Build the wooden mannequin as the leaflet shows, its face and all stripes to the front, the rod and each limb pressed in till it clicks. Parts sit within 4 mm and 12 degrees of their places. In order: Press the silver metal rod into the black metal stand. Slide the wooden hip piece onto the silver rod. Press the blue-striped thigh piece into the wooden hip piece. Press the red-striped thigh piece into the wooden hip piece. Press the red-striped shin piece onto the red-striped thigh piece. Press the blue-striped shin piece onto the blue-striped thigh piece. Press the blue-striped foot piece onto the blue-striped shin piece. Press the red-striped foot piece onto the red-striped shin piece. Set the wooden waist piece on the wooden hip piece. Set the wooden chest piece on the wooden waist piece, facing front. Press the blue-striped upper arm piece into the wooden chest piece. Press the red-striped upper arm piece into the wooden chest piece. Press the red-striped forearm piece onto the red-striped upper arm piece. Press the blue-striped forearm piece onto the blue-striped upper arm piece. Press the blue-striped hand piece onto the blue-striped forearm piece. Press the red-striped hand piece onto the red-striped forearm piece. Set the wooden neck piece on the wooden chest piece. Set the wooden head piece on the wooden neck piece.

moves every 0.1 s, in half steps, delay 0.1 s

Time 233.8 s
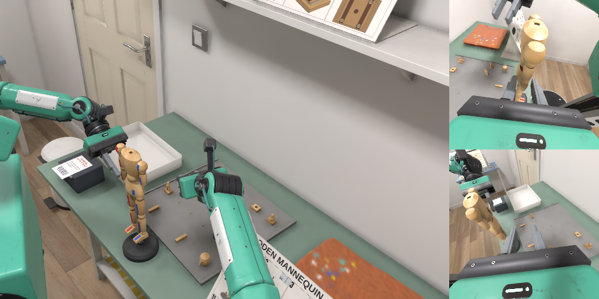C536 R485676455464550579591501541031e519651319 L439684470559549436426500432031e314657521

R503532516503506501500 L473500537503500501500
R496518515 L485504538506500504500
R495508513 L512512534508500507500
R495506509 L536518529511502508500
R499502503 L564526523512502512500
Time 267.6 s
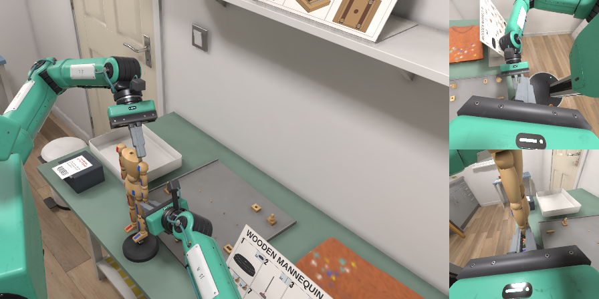C536 R453698454436533569573499568007e517682327 L456655451528571435408501461000e371650538

R498496496500500500516
hold
hold
hold
hold
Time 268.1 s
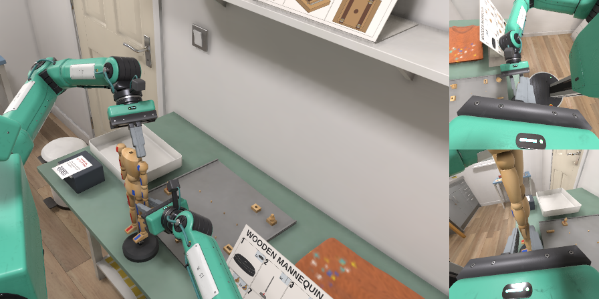C536 R453697454436534569573499568023e517681327 L456655451528571435408501461000e371650538

hold
L509496518499500498500
L519496540e491502500
L525506563497502499500e485508501
L527518580497502499527
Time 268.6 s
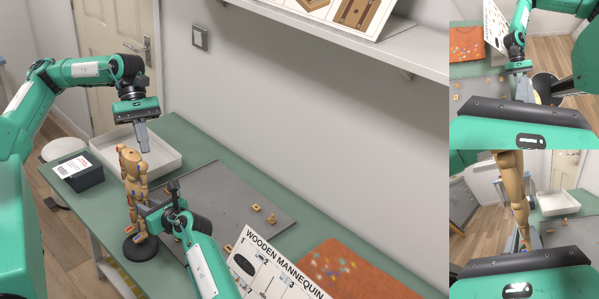C536 R453697454436534569573499568023e517681327 L458654457528570435408501462000e370650538

L521536587
L514550586497500499500
L507560581497502499500
R502498495 L504568578497502499500
R514498482 L501572572
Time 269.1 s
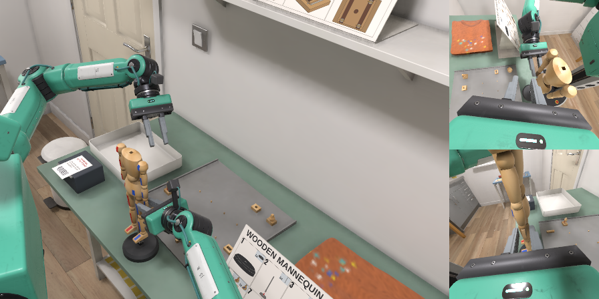C536 R453697454436534569573499568023e517681327 L463667480527568432407501463027e362656538

R525498468 L499570564499500498500
R530492460499500498500 L499564554499500498500
R531482459498500496500 L498560547499500498500
R529458464496500495500 L498560547497502499500
R528432469496500495500 L497566550
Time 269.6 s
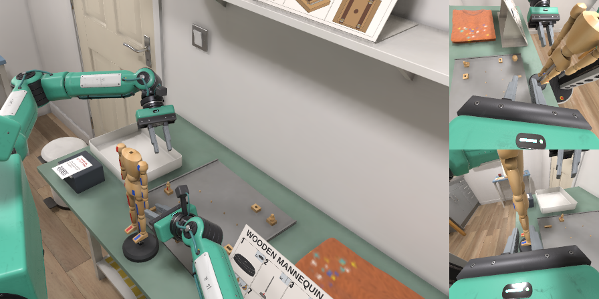C536 R460695446437535569574499568023e517681319 L463684496528566430407501464027e356661537

R518410478495500494500e509428487 L497574555497500499500e498508501
R509400487493500494477 L497582555e500508500
R499392498492500493500 L495586555499502498500
R489394510492500493500 L496590553497502499500
R477400522493500494500 L498590552
